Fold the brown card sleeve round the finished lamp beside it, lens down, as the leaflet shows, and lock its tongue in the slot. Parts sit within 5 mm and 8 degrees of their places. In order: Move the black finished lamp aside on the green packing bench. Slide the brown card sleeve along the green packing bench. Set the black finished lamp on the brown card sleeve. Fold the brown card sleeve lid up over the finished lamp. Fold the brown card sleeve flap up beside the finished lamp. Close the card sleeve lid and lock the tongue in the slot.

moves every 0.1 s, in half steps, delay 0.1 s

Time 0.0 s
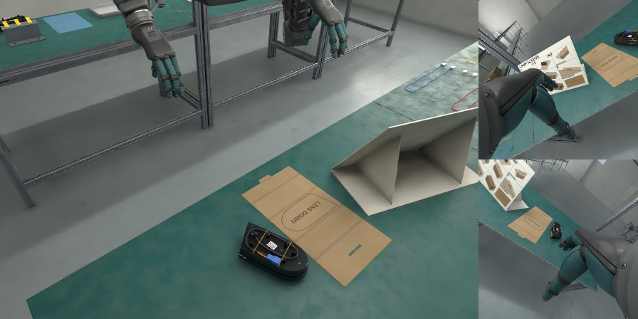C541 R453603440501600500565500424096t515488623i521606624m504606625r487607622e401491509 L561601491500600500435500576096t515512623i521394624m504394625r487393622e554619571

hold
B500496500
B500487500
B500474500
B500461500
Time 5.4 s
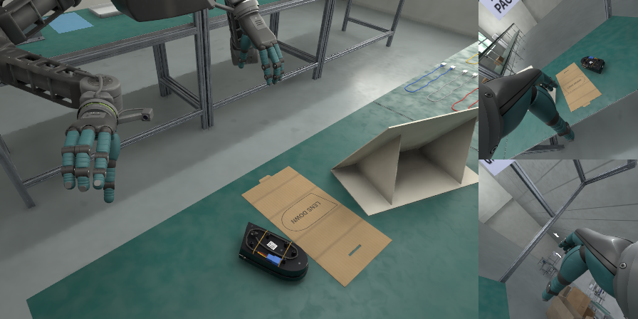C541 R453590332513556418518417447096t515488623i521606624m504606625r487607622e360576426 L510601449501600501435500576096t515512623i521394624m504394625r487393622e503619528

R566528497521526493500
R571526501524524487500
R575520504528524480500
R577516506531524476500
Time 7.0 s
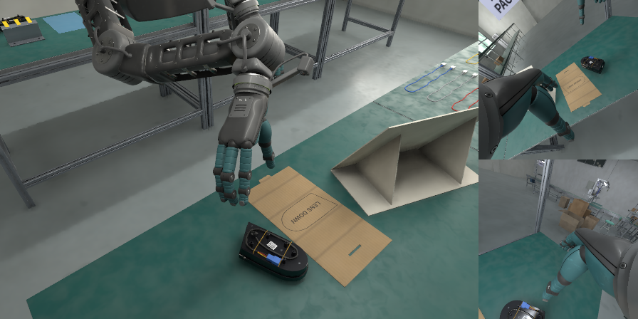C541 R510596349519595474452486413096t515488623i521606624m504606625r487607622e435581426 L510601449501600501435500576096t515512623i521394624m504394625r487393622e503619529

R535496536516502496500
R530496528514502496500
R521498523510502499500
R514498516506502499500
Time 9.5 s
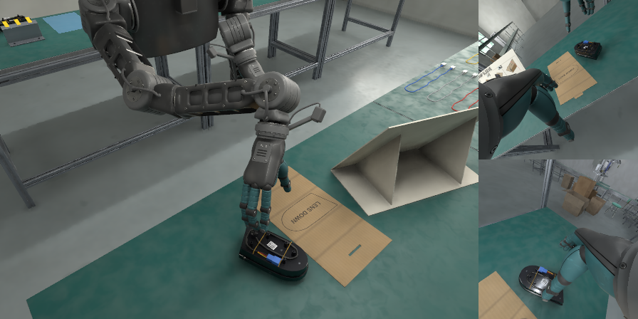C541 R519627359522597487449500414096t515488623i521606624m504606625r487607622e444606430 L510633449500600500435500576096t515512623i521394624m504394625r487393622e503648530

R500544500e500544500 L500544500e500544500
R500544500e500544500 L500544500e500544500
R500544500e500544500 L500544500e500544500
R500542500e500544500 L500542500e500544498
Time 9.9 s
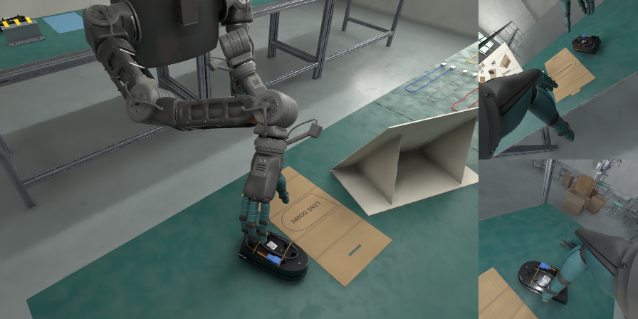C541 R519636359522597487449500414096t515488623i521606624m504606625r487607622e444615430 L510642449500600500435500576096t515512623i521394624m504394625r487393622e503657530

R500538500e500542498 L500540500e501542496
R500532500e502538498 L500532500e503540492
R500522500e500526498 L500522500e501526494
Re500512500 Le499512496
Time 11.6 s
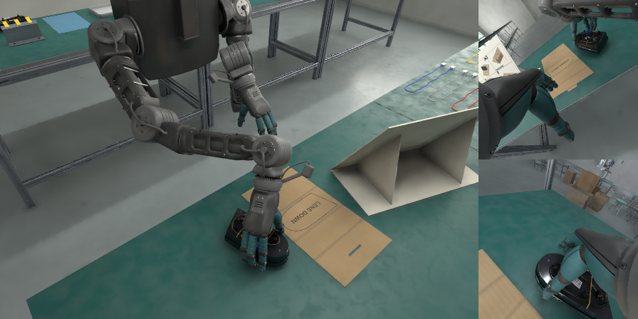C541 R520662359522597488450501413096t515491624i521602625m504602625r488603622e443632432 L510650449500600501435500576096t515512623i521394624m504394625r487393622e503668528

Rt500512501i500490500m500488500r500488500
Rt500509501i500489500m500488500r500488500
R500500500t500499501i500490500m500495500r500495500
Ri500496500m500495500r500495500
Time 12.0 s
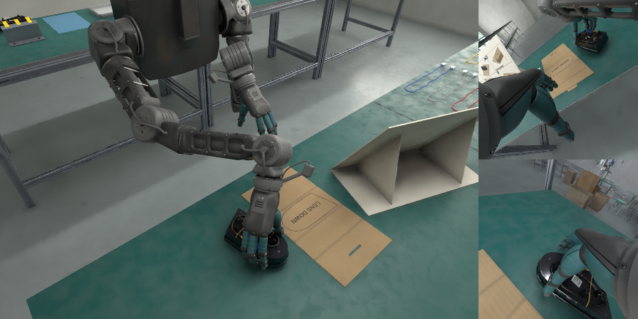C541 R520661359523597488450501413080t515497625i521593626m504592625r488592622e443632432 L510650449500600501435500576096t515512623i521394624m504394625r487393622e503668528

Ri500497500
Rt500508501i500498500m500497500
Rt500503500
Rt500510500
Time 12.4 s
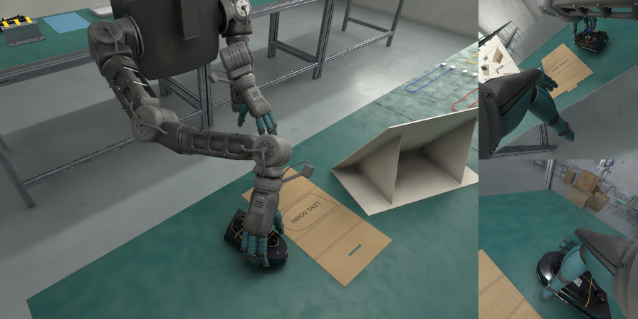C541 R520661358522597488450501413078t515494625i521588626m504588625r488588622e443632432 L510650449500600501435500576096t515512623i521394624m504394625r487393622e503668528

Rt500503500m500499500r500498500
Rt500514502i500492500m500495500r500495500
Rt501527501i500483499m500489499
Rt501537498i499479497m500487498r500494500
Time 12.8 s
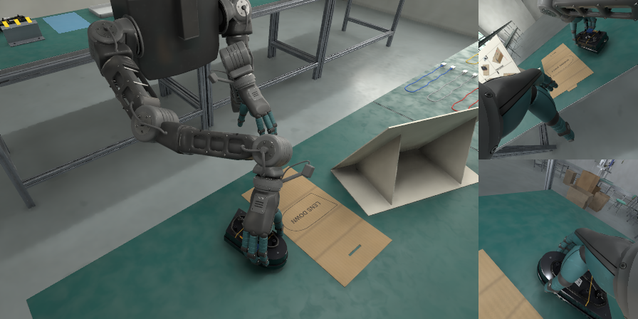C541 R520661359522597488450501413071t515501625i521586626m504588625r488586622e443632432 L510650449500600501435500576096t515512623i521394624m504394625r487393622e503668528

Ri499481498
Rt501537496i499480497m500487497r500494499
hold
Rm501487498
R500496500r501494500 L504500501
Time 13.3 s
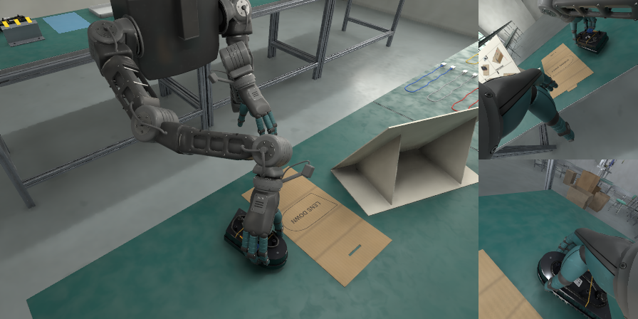C541 R520661358522597488450501413068t516502626i521583626m504586625r487584621e443632432 L510650449500600500435500576096t515512623i521394624m504394625r487393622e503668528

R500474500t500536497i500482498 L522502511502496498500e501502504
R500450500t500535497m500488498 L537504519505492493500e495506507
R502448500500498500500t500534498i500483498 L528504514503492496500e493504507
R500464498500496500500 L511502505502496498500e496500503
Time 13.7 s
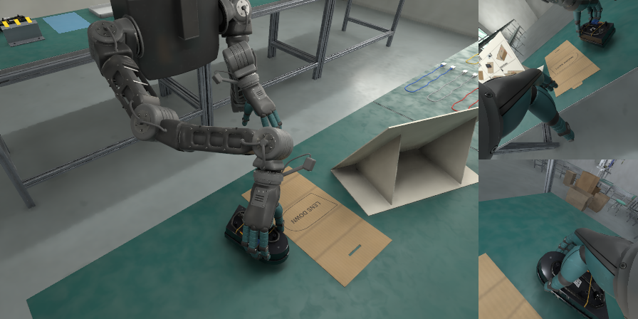C541 R520655359523597488450500413068t516502626i521583626m504586625r488584622e443630431 L515650452503600503432500574096t515512623i521394624m504394625r487393622e503668529

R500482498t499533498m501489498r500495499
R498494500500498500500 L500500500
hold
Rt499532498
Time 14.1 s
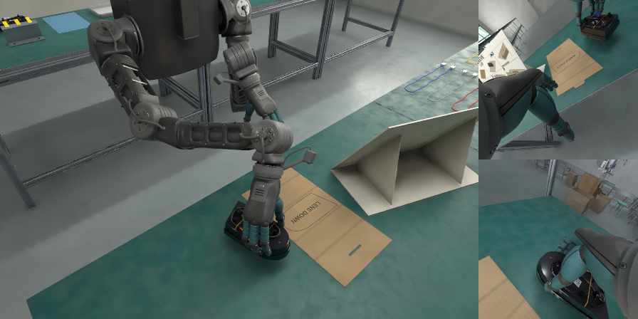C541 R520652359523597488452500412068t516502626i521583626m504586625r487584622e443629430 L516650452503600503432500573096t515512623i521394624m504394625r487393622e503668530

R500498500500496500500 L506500499
R500496500500478500500 L537500503e543498506
R500494502500458500500 L574500508e589492516
R501494506500440500500 L599500517e617486533
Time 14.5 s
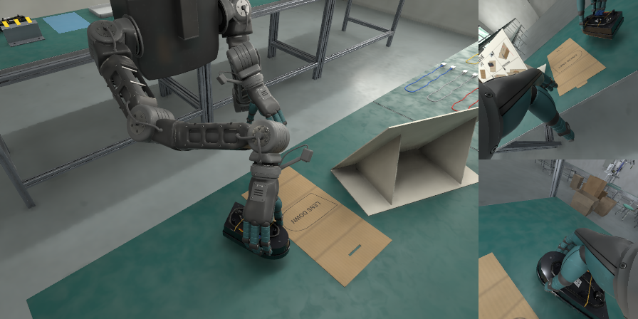C541 R520652359524597490461500408068t515502626i521583626m504586625r487584621e441630430 L520650452503600503432500573096t515512623i521394624m504394625r487393622e506668530

R501492508500430498500 L604500526e619482544
R499494508500422498500 L598504541503494496500e617476557
R499492508502418498500 L588506551507488493500e618466565
R501492508502426498500 L575506550511482488500e639432570
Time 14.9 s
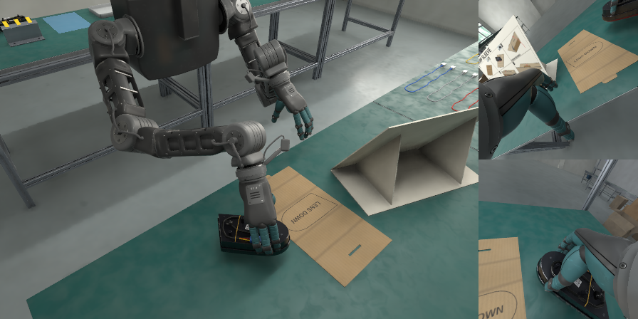C541 R520651361525597502510500400068t515502626i521583626m504586625r487584621e430636426 L541651459505600504430500571096t515512623i521394624m504394625r487393622e529665538

R503492506500438498500 L569508545513478488500e644406567
R503494506500442498500 L566510544514476486500e627392560
R503494508500440498500 L569514547518472485500e610372550
R499494506502434498500 L574518553524466485500e597352543
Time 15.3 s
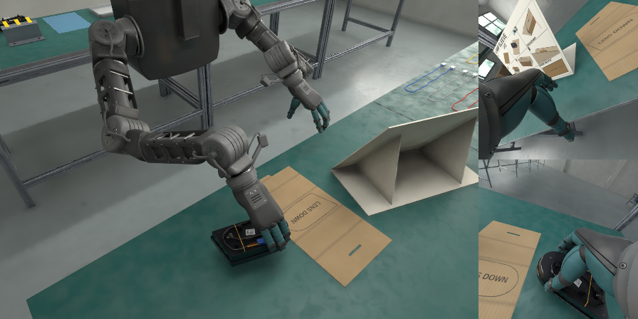C541 R520650363521597514553500415068t515502626i521583626m504586625r487584621e424636424 L555652469513598514420502560096t515512623i521394624m504394625r487393622e556648552

R501494508500436498500 L578516554524464487500e570356527
R505492507500442498500 L573514549522466487500e545380516
R503494506500458498500 L551510535517476492500e523420507
R500496502500476500500 L529506522510486497500e511456505
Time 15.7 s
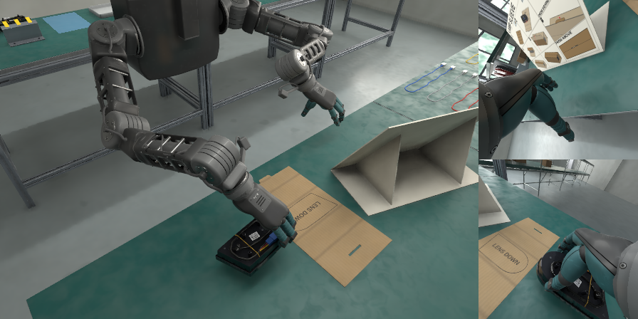C541 R521650365514597522583500444068t515502626i521583626m504586625r487584621e425631422 L570655480517593534408503539096t515512623i521394624m504394625r487393622e571621558

R498500500500490500500 L511502509504494499500
hold
L500500498
hold
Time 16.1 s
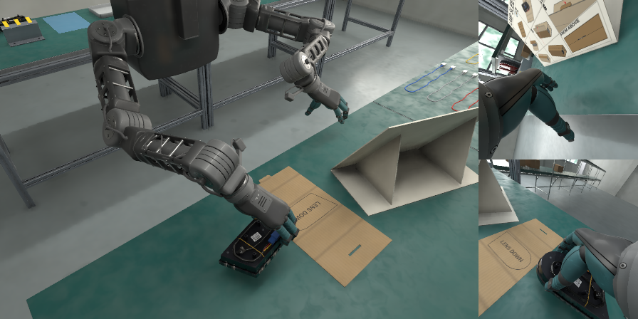C541 R520649366513596523587500451068t515502626i521583626m504586625r487584621e427629422 L573656482516591537406503535096t515512623i521394624m504394625r487393622e573615559

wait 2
L500500500 B500500498
B500500488
B500500473
B500500457
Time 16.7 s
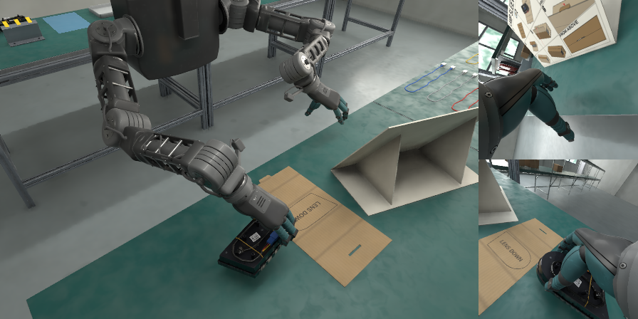C541 R519650365513596523586500450068t515502626i521583626m504586625r487584621e426629422 L572656481517591537407503536096t515512623i521394624m504394625r487393622e573615557

B500500444
B500500433
B500500427
B500500424
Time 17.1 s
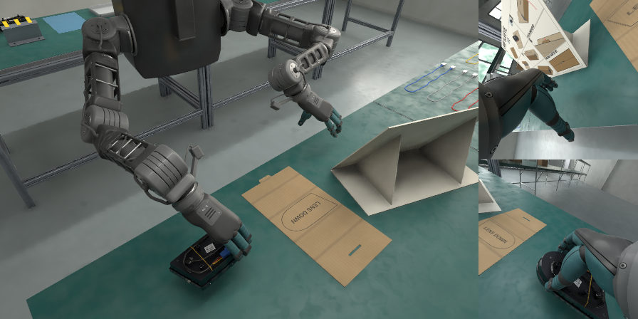C541 R492649355517596520578500437068t515502626i521583626m504586625r487584621e408629425 L562656462522591534413502549096t515512623i521394624m504394625r487393622e574615538

B500500426
Rt500531498i499484498r501495500 B500500431
B500500441
B500500453
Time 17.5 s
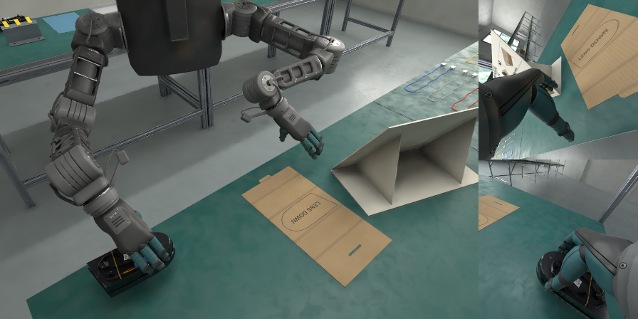C541 R452649348520596517563500422068t515502626i521583626m504586625r487584621e385629434 L543656438528591529425502566096t515512623i521394624m504394625r487393622e570615510

B500500468
B500500484
hold
Rt500530499i499485499m500490499
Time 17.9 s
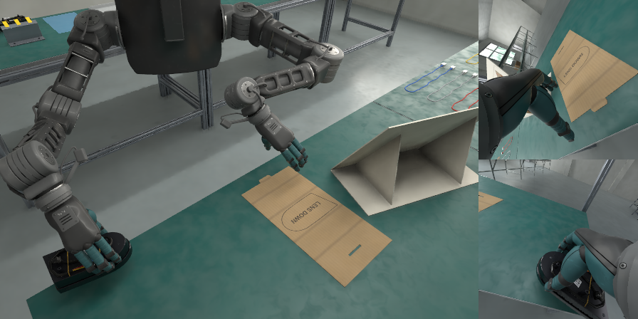C541 R432649348522596514555500416068t515501625i521583626m504585625r488584622e375629441 L532656428531591526432502574096t515512623i521394624m504394625r487393622e567615497

hold
hold
hold
L532504471
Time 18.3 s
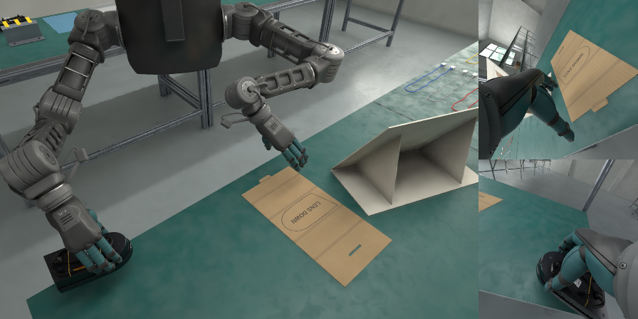C541 R433650348522596515555500417068t515502625i521583626m504586626r488584622e375629440 L532656428531591526432503573096t515512623i521394624m504394625r487393622e567615497

L569508440
L598512418500498500500
L607512411
L608512417e495492491
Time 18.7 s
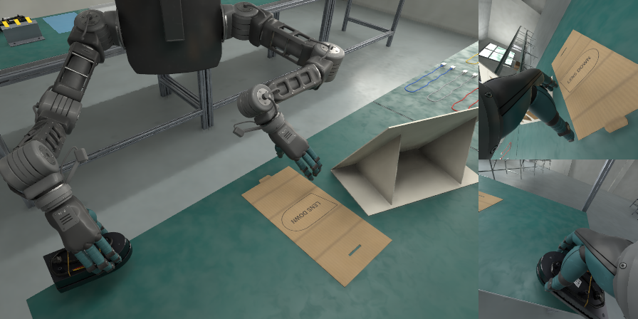C541 R433649348522596515555500417068t515502625i521583626m504586626r488584622e375629440 L543657419531591526432502573096t515512623i521394624m504394625r487393622e567615497

L605512425498500498500e495488491
L605512439
L604512452
L592508463
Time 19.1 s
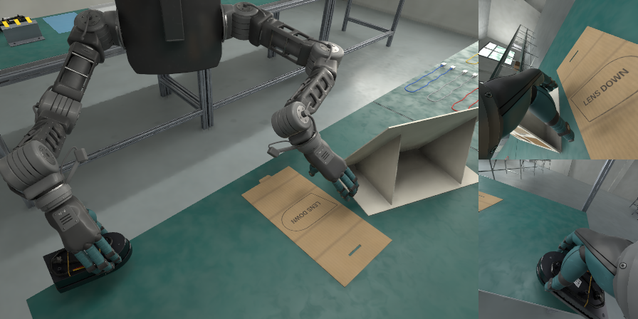C541 R433650348522596514555500417068t515502625i521583626m504586626r488584622e375629440 L565660404531591527431502573096t515512623i521394624m504394625r487393622e566613495

L575506474
L550504483
L527504490
L510502497
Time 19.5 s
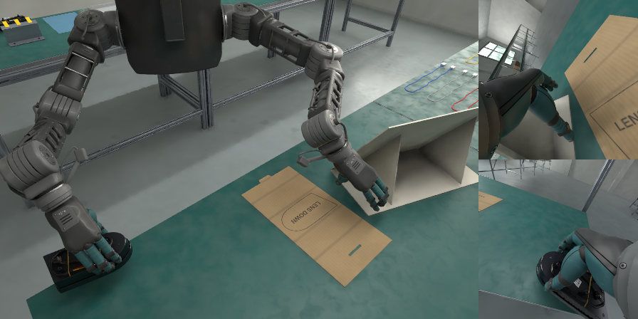C541 R433649348522596515555500417068t515502625i521583626m504586626r488584622e375629440 L581661399531591526432502573096t515512623i521394624m504394625r487393622e565613494

hold
hold
hold
L501528496
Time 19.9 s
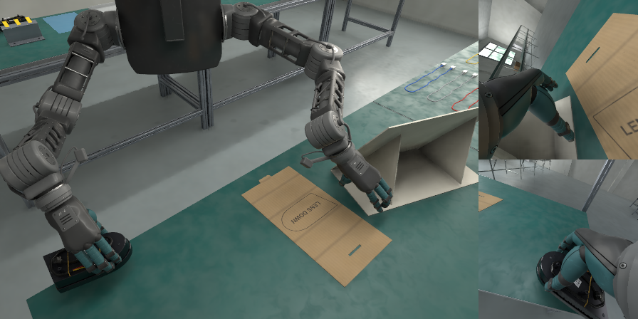C541 R433650348522596515555500417068t515502625i521583626m504586626r488584622e375629440 L582661398531591526432503573096t515512623i521394624m504394625r487393622e565613494

L503554496
L501562496
L498546498
L493528493e493502495
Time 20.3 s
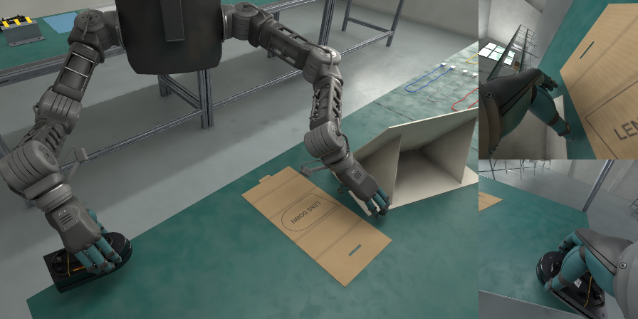C541 R433650348522596515555500417068t515502625i521583626m504586626r488584622e375629440 L582670398531591526432503573096t515512623i521394624m504394625r487393622e563616493

L486512488500502500500e490498489
L478504475500506502500
L471504464500512502500
L464504454500522500500t503499500i502500500
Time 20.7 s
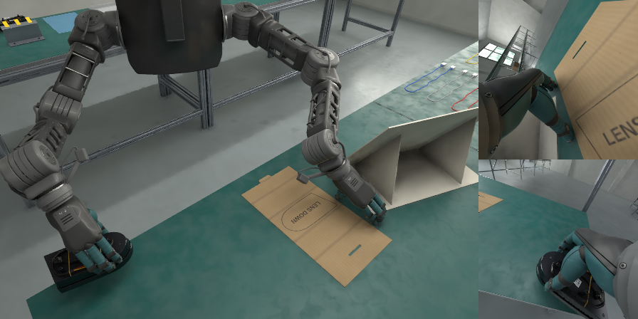C541 R433649348522596515555500417068t515502625i521583626m504586626r488584622e375629440 L581673395532591526433503574096t513513623i520394624m504394625r487393622e561617491

L461504447500530500500
L454504444500532500500t504499501i503500501
L448504442498532502500i504501501
L438504442498536502500t504498501
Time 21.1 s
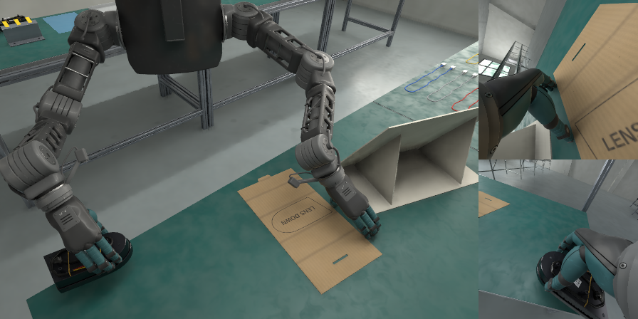C541 R433650348522596515555500417068t515502625i521583626m504586626r488584622e375629440 L574673385536591520446503584096t513513622i519393624m504394625r487393622e556617486

L434504442500538502500t505497501i504501501
L428504445500538500500
L425506450500536500500e467498476
L421506454500536502500i504500500e469496480
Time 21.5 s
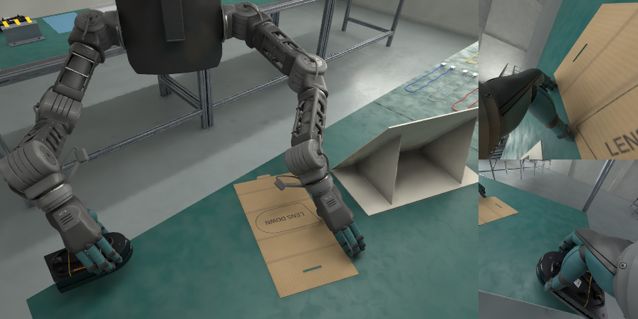C541 R433650348522596515555500417068t515502625i521583626m504586626r488584622e375629440 L562673374540591511468503595096t514513622i520395624m504394625r487393622e550618481

L420506458500536502500t505497501
L417506465500538502500
L413508471500538502500
L412508476500536502500i504497499
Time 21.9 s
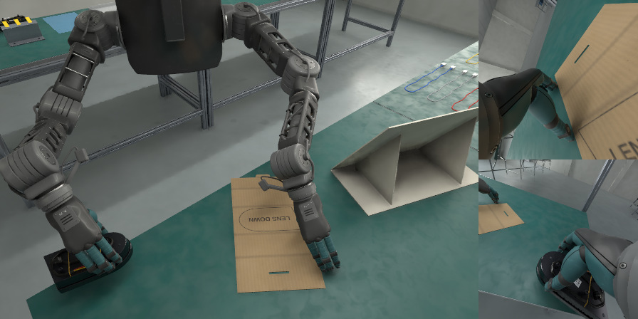C541 R433649348522596515555500417068t515502625i521583626m504586626r488584622e375629440 L548672364541591501492503600096t515512623i521397625m504394625r487393622e544617477

L410508480500536502500t504497501i503496499
L411508486500536500500i503495499
L410508492500538500500t504496501e487502494
L409506498500536502500
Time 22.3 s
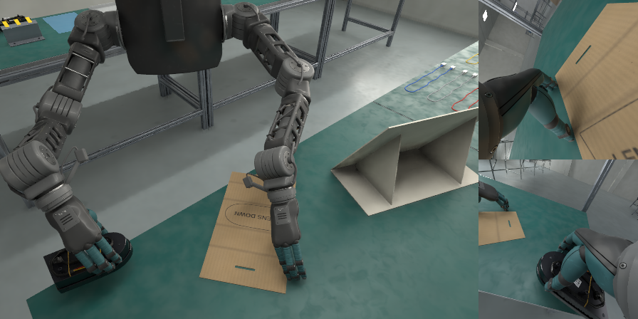C541 R433649348522596515555500417068t515502625i521583626m504586626r488584622e375629440 L532673360540591491517503599096t515512623i522394624m504394625r487393622e540619475

L409506502500536502500
L408508506500536502500
L409508512500538502500
L412506518500536502500i501499500
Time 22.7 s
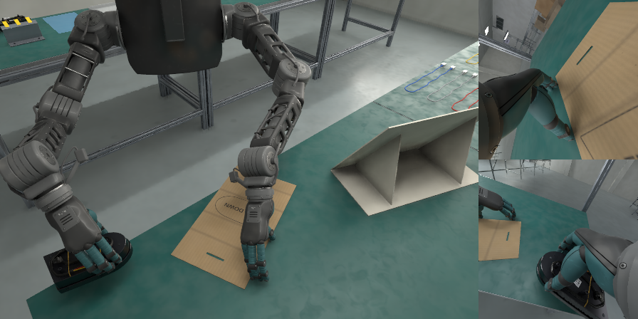C541 R433649348522596515555500417068t515502625i521583626m504586626r488584622e375629440 L515673359537591481540502591096t514511623i522394624m504394625r487393622e538619474

L414506524500534502500
L419508527500534502500e503504504
L425508530500534502500t506497500i501500500
L435506529500528502500i500501500
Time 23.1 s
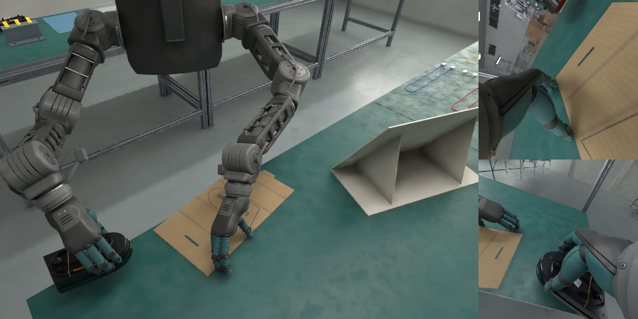C541 R433649348522596515555500417068t515502625i521583626m504586626r488584622e375629440 L498673362531591473561502579096t514511623i522393624m504394625r487393622e537620474

L447506527500522502500
L468500516500514502500t508498501
L489492506
L500478498t506498501i499500500
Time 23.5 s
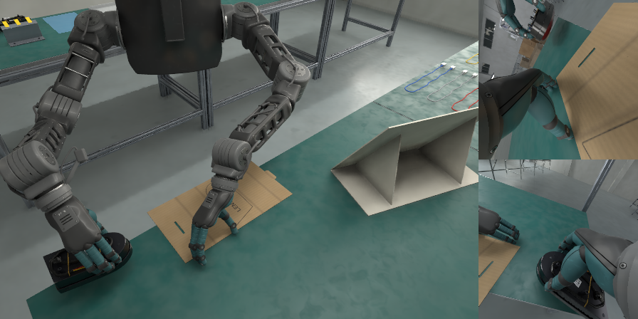C541 R433649348522596515555500417068t515502625i521583626m504586626r488584622e375629440 L488672366527591469573502568096t515510622i522394624m504394625r487393622e538621474

L500464498t502499500
L486454516t496503500
L471452536t494504500
L465462543
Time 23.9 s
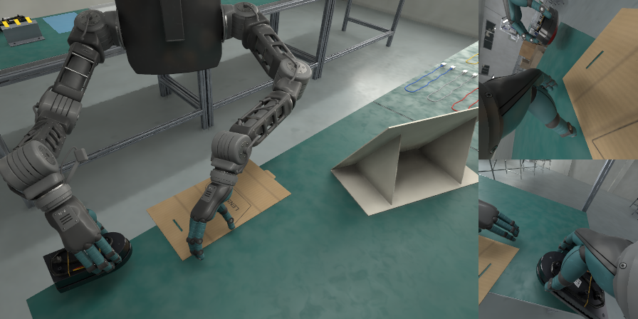C541 R433649348522596515555500417068t515502625i521583626m504586626r488584622e375629440 L487666367526591469573503568096t520509623i521394624m504394625r487393622e539618474

L471474536
L481486521t499500500
hold
hold
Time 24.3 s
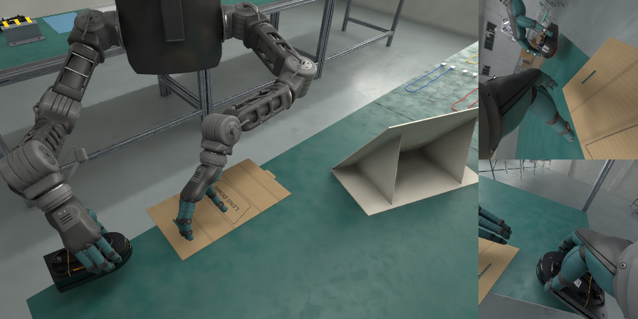C541 R433650348522596515555500417068t515502625i521583626m504586626r488584622e375629440 L481660374526591468573503568096t516512623i521394624m504394625r487393622e542617476

hold
L500500500 B500500501
Rt499530498i499484498 B500500509
B500500523
B500500541
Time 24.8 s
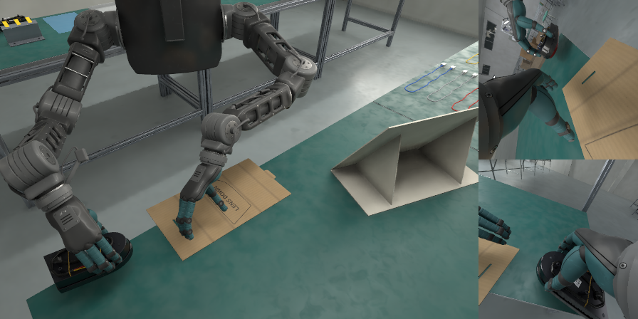C541 R434649348522596515556500417068t515501625i521583626m504586626r488584622e376629440 L482660375526591469573503568096t515512623i521394624m504394625r487393622e543617477

B500500556
B500500567
Rt500528499i500486498 B500500572
Rr501496500 B500500574
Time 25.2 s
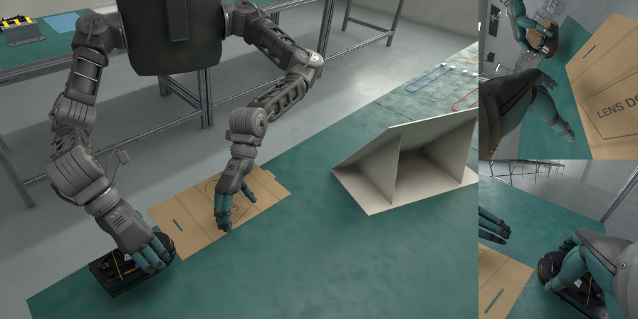C541 R462649349520596518567500426068t515501625i520583626m504585626r488584622e391629432 L505660382530591473562503578096t515512623i521394624m504394625r487393622e551617492

Rt500527499 B500500571
Ri499487499 B500500563
B500500551
Rt500526499m500491498 B500500535
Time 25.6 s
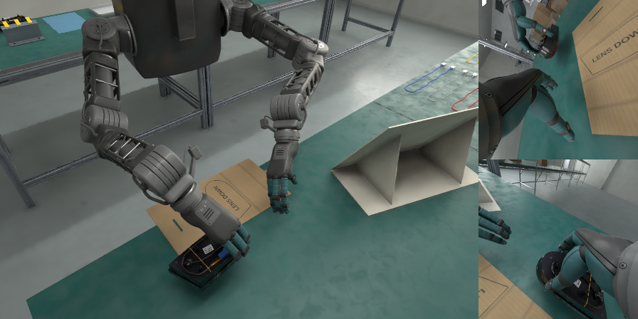C541 R500649358515596521581500441068t515501625i521583625m504585626r488584622e413629424 L536660398535591479546503589096t515512623i521394624m504394625r487393622e558617515

B500500518
hold
hold
Rt500525500i500488499r500496499
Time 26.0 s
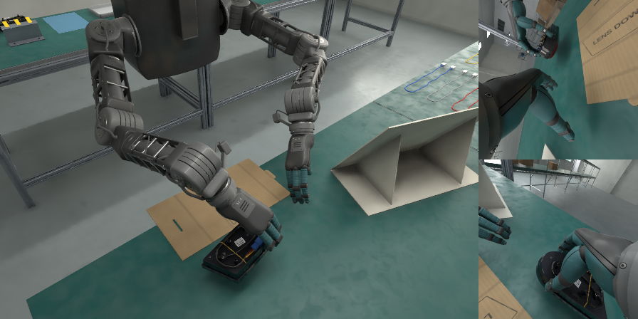C541 R512650362514596522584500446068t515501625i521583625m504585625r488584622e421629423 L545660405536591481540503592096t515512623i521394624m504394625r487393622e560617523

Rt500524500
hold
Rt500525500
hold
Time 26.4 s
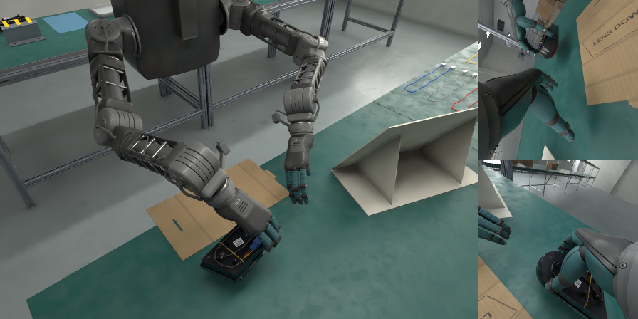C541 R511650362514596522584500446068t515501625i521583625m504585625r488584621e421629423 L544660405536591481540503592096t515512623i521394624m504394625r487393622e559617523

hold
R491500523500480500500 L484484532505514509500t500492501i500510502m500508500r500508500
R480500549500458500500 L469472567513530520500t500489501m500512500r500512500
R471502570498442498500 L460476590520540528500t500493501i500509501
R471502581498434498500 L456492595522542527500t499496500i500504500
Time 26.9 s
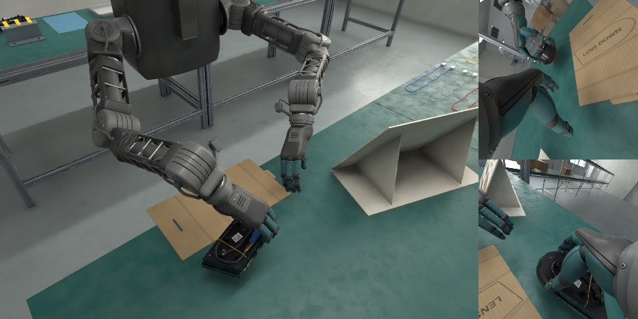C541 R509650368510596524593500462068t515501625i521583625m504585625r488584621e419631423 L540657413526595482551502586085t516503624i521403626m504403625r488403622e563616527

R467502585500428500500 L454502593524540527500t500494501i500503500m500501500
R467502585500426500500 L457512585523538523500t500499500i500499500
R467502583500428500500 L465532569521532519500t500499500i500500499
R469506581500432500500 L473548554518526514500t500502500i500500499e500522512
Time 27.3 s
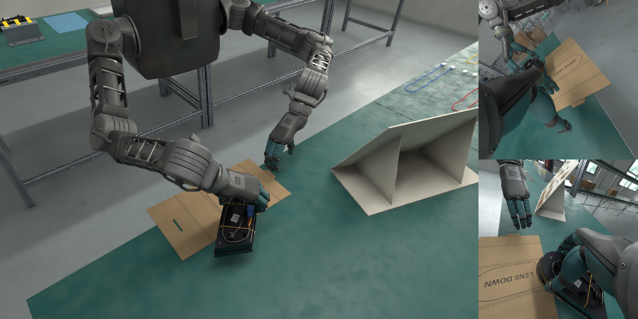C541 R502651385497597525599500511068t515501625i521583625m504585625r488584621e416634424 L530658431506600493572500569079t515500625i521405626m504405625r487405622e567619535

R470510577500436500500 L482542535513516508500i500501500e499514506
R473512572500442500500e492508501 L492522515507508505500
R479510557502454500500e485498496 L499508504
R483510541502466500500e483492492
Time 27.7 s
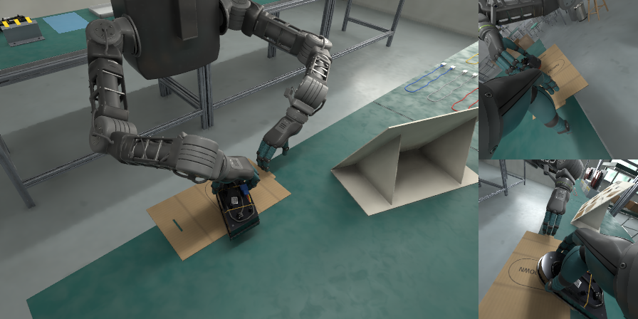C541 R495653400487597521586500551068t515501625i521583625m504585625r488584621e415637425 L527665438500600500578500562080t515501625i521406625m504405625r487405622e567622537

R489506524500478500500e489490493
R495504511t501525500e491492493
R501498504500496500500e496494497
hold
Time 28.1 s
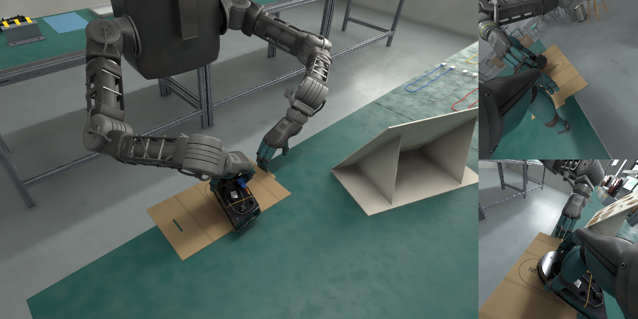C541 R493655405484597520579500562068t515501625i521583625m504585625r488584621e413636423 L527665438500600500578500562080t515501625i521406625m504405625r487405622e567623537

R500498500
hold
R498502502
R491506511496496499500
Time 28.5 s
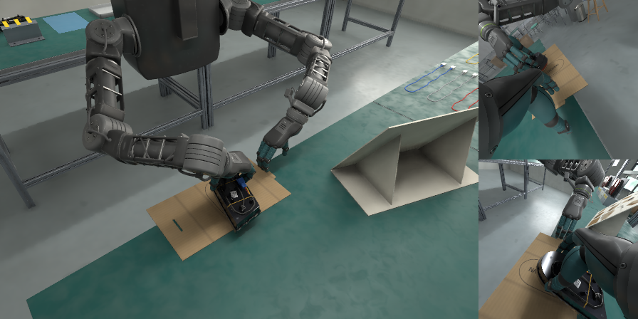C541 R493655405484597520578500562068t515501625i521583625m504585625r488584621e413635423 L527665438500600500578500562080t515501625i521406625m504405625r487405622e567623537

R481510523492492497500
R472514534487486496500
R469518539487484496500
R473518536489486495500
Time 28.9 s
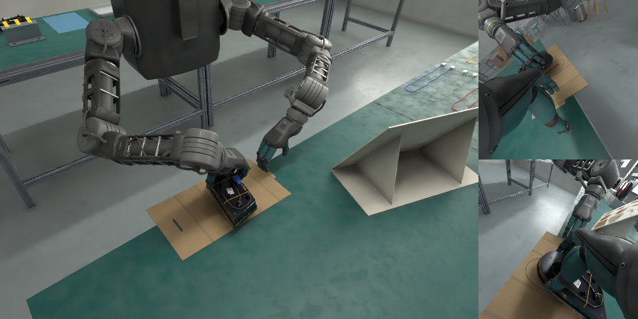C541 R489657410485598513574503568068t515501625i521583625m504585625r488584621e408638424 L527665438500600500578500562080t515501625i521406625m504405625r487405622e567623537

R478514531491488495500
R485508520494492497500
R489504512496494499500
hold
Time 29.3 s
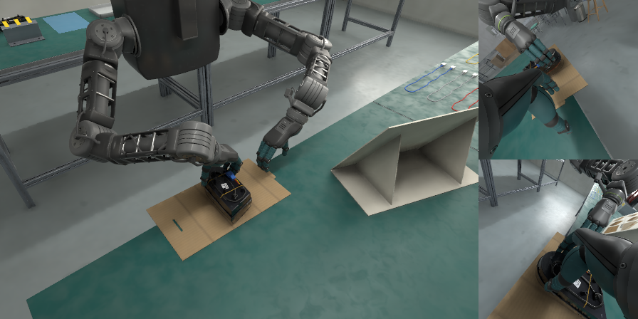C541 R485660415486599506569505573068t516501625i521583625m504585625r488584621e401642425 L527665438500600500578500562080t515501625i521406625m504405625r487405622e567623537

hold
hold
R500506502498500500500
R500514502
R500518502496500501500
